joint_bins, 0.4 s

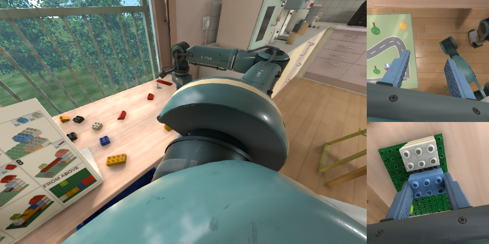R joints 85 115 -85 108 -87 91 125, 233 -571 88, -1 1 -100, 75 -67 -1, 46. L joints 123 47 -102 112 115 -93 22, 392 186 221, 0 0 -100, -66 -75 -1, 54. Torso joints 248. Base. Head -71 45. Camera 56 -77 438, 23 -67 -71, -95 -32 0

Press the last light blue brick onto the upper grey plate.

127 128 127 128 128 126 128 84 128 128 128 128 128 128 128 126 128 128 128 128 128 128
